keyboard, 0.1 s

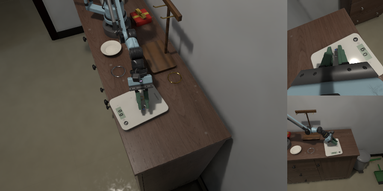R -24 790 465, 12 72 -69, -99 1 -16, 20. Camera 853, -3 84 55, 100 3 0

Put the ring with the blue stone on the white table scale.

> a1 f6 w2 x2
